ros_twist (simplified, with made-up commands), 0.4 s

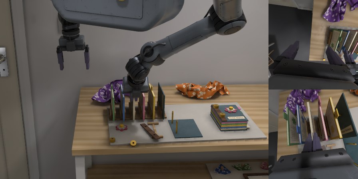R 381 159 117, 51 34 -79, 56 -83 0, 6. L 318 397 227, 7 -2 -100, 46 -89 5, 94. Base. Camera -886 -515 731, 82 43 -38, 47 -88 1

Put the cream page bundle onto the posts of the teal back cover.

right_twist: {linear: {x: 0.002, y: -0.013, z: 0.150}, angular: {x: 0.05, y: 0.04, z: 0.00}}
right_gripper: {position: 0.000}
left_twist: {linear: {x: 0.000, y: 0.000, z: 0.000}, angular: {x: 0.00, y: 0.00, z: 0.00}}
left_gripper: {position: 0.094}
cmd_vel: {linear: {x: 0.000, y: 0.000}, angular: {z: 0.000}}
